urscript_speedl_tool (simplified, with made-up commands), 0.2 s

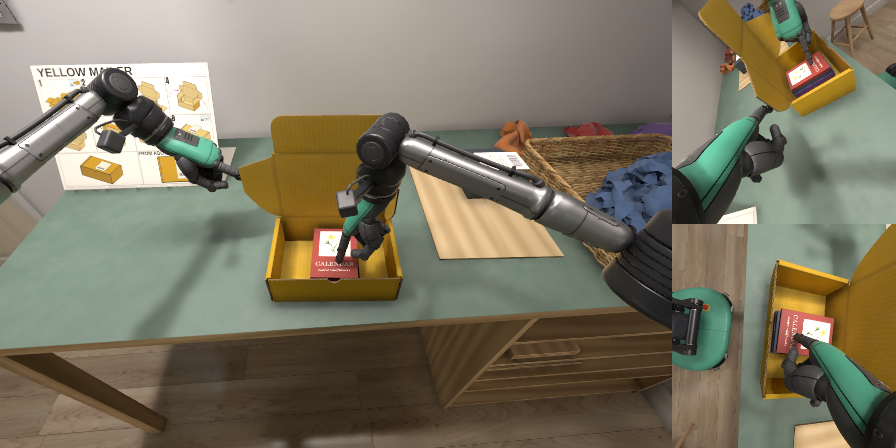R 83 425 322, 52 80 -30, -70 60 40, 0, tips 30 83 85, 25 139 103, 5 40 64, -10 38 59, -15 30 75. L -258 395 467, -9 100 -2, -98 -9 -19, 0, tips 30 -83 86, 27 -143 97, 5 -40 64, -10 -38 58, -13 -30 80. Base. Head 0 41. Camera 1341, 0 72 69, 100 0 0

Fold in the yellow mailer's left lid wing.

right: speedl(in_tool([0.000, 0.000, 0.000, 0.00, 0.00, 0.00]), a=5)
right: rq_move(255)
right: set_thumb([0.000, 0.000, 0.000])
right: set_index([0.006, 0.000, -0.002])
right: set_middle([0.000, 0.000, 0.000])
right: set_ring([0.000, 0.000, 0.000])
right: set_little([0.000, 0.000, 0.000])
left: speedl(in_tool([0.000, 0.000, 0.000, 0.00, 0.00, 0.00]), a=5)
left: rq_move(255)
left: set_thumb([0.000, 0.000, 0.000])
left: set_index([0.000, 0.000, 0.000])
left: set_middle([0.000, 0.000, 0.000])
left: set_ring([0.000, 0.000, 0.000])
left: set_little([0.000, 0.000, 0.000])
set_base([0.000, 0.000, 0.00])
set_head([0.00, 0.00])
